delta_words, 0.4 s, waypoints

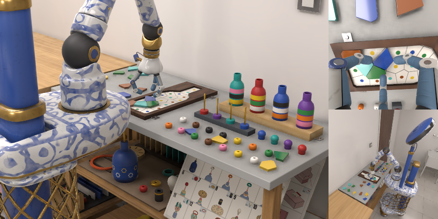R -57 669 1878, -6 100 7, 98 4 17, 52, tips 0 -34 135, 29 17 135, -30 17 135. Base. Camera 708, 0 36 93, 100 0 0

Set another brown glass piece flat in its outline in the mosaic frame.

R left 36 down 9 away 107 tipnear 2 ccw 39 tipright 4 close 1t500500499i500500500m500500500 B500500500
